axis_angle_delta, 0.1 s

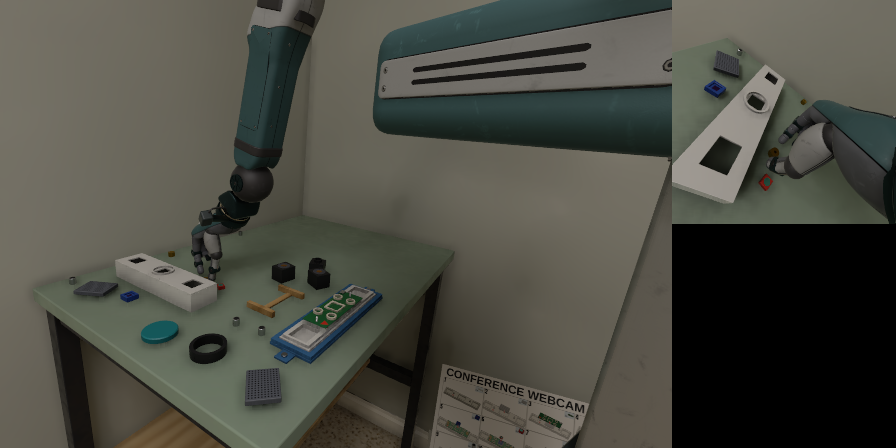R 583 230 828, -2 6 -100, 96 29 0, 15, tips 15 25 124, 15 68 125, 6 44 74. Base. Camera -107 387 1133, 79 -55 -26, -55 -83 8

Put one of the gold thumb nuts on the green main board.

position: 0.3 -0.1 -1.1; gripper: 1.5; index: 0.0 0.1 0.0; middle: 0.0 0.0 0.0
base: 0.0 0.0 0.0
